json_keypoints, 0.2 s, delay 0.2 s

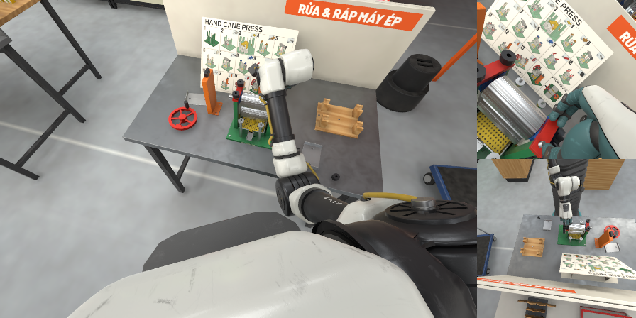R 545 -282 216, 1 0 -100, 95 -30 1, 32, tips 14 23 124, 23 70 125, 6 68 124, -10 40 66, -22 39 60. Base. Camera 55 -20 733, 47 -12 -87, -25 -97 0
{"arm": {"points": [544.6, -282.1, 336.2, 520.8, -274.6, 216.0, 570.0, -290.3, 216.4], "thumb": [14.5, 22.6, 124.1], "index": [23.4, 70.4, 124.9], "middle": [6.2, 68.2, 124.1], "ring": [-10.0, 40.3, 65.6], "little": [-21.5, 38.7, 59.8]}, "base": [0.0, 0.0, 0.000]}

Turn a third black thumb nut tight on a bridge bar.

{"arm": {"points": [573.3, -276.1, 334.4, 548.4, -268.2, 214.3, 599.4, -284.3, 214.5], "thumb": [14.6, 22.6, 124.1], "index": [23.4, 69.8, 124.9], "middle": [6.3, 71.9, 125.5], "ring": [-10.0, 40.4, 65.7], "little": [-21.3, 38.7, 59.8]}, "base": [0.0, 0.1, 0.001]}
